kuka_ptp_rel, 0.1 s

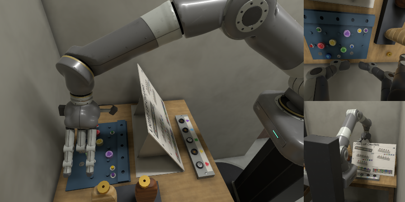R joints -9 55 -4 63 -6 66 -120, 791 117 967, 11 13 -99, -22 97 10, 21, tips 0 -23 158, 30 125 157, 0 21 160, -30 122 159. Torso joints 807. Base. Camera 561 451 1451, 2 -77 -64, -100 -5 4

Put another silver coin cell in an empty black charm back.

PTP_REL {A1 0.60, A2 3.35, A3 1.06, A4 -4.06, A5 -1.23, A6 1.34, A7 -4.10}
